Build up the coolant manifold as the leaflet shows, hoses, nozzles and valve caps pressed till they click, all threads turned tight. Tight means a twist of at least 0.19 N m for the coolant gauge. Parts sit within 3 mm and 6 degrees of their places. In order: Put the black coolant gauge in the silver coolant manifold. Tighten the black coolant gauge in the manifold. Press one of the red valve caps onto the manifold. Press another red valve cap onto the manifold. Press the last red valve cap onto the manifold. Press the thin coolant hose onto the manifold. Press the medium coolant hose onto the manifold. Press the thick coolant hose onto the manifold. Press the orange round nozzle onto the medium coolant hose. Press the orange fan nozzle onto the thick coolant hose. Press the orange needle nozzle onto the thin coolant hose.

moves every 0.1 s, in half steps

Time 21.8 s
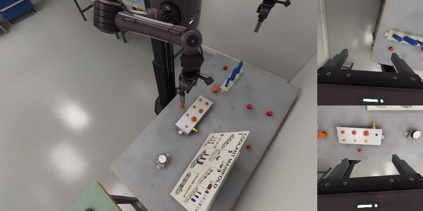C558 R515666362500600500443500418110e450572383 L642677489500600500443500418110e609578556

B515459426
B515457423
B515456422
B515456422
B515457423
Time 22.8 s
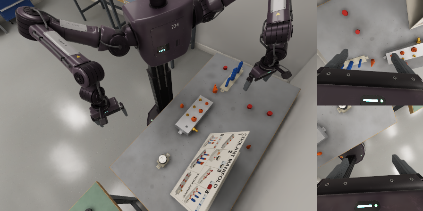C558 R427666333500600500409501459110e382572387 L601677376500600501409500460110e609578449

B508478459
B507483468
B505488478
B503494489
hold
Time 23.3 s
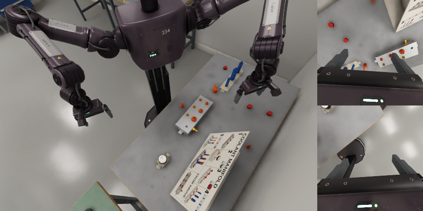C558 R412666333501600500405501468110e370572391 L589677360500600500405500468110e602578429

hold
hold
hold
hold
hold
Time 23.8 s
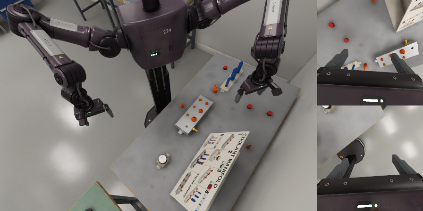C558 R413666334500600500405500468110e370572391 L590677361500600500405500468110e602578429

hold
hold
hold
R519508495499490482462
R537520483497482465500
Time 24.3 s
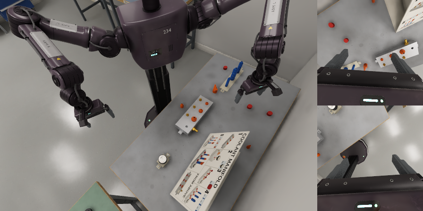C558 R414667333506600500407506465110e369574392 L590677361500600500405500468110e602578429

R543526478496478459500
R548528476494478455500
R556534473491478450500
R567540471487478448500
R583548467484476443500
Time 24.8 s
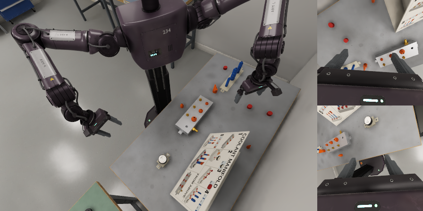C558 R432677324553585499431543442072e362589390 L590677361500600500405500468110e602578429

R594556463480476441500
R594562465479478447500
R587560468480476457500
R580558475478472471500
R573558480472466482500
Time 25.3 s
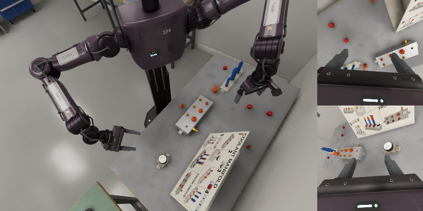C558 R455694315582557505469551420072e362618375 L590677360500600500405500468110e602578429

R571560484467458493500
R570562488461448505500
R564562491455438516500
R556562492452434526500
R544558492451430534500
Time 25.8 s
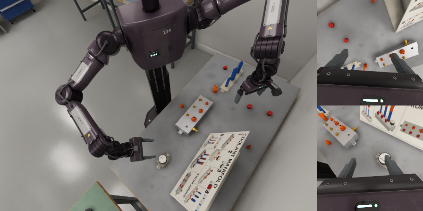C558 R473712311567571523518515403072e381642356 L590677360500600500405500468110e602578429

R533552493452428538500
R524542489454432540500e591480428
R516536488456436540500e586464435
R510530485458440539500e580458446
R506528485463444537500e578468458
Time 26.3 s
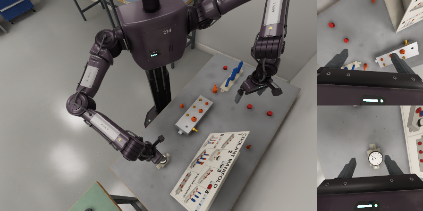C558 R478723307521597516572496431072e404636338 L590677361500600500405500468110e602578429

R504522484465446536500
R504518484467452532500
R501508490479472519500
hold
R497500504
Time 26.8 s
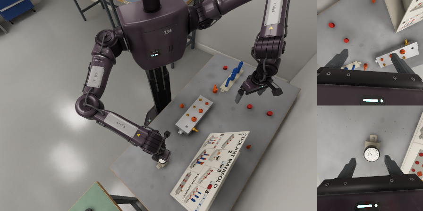C558 R479726303499600500589500455072e416633333 L590677361500600500405500468110e602578429

R497500504500500498500
hold
hold
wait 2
R497500504
R495500505
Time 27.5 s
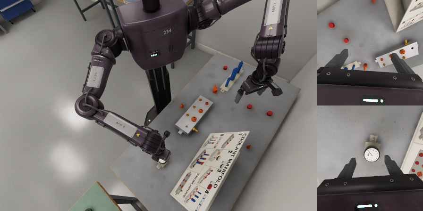C558 R479727304500600500589500455072e416633333 L590677361500600500405500468110e602578429

hold
hold
R500498502
hold
R502514500
R505544495
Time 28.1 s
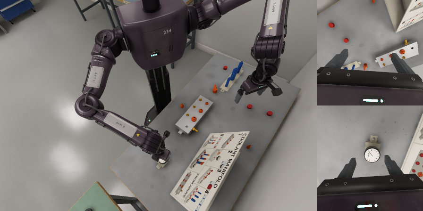C558 R479728304500600500589500455072e416634334 L590677361500600500405500468110e602578429

R505562495
R505556497500500500500
R500536500
R497514504
hold
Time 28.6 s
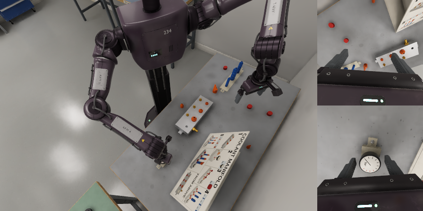C558 R480740303500600500589500455072e421639334 L590677360500600500405500468110e602578429

R498498502
R498498500500500500465
hold
hold
hold
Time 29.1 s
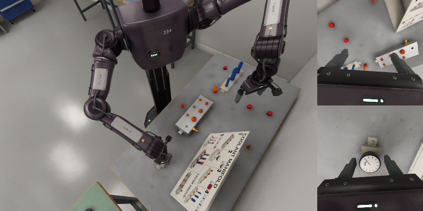C558 R480740303500600500589500455064e421639334 L590677361500600500405500468110e602578429

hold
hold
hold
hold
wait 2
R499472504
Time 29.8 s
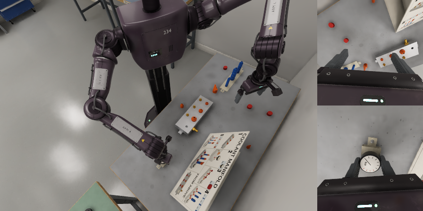C558 R480740303500600500589500455048e421639334 L590677361500600500405500468110e602578429

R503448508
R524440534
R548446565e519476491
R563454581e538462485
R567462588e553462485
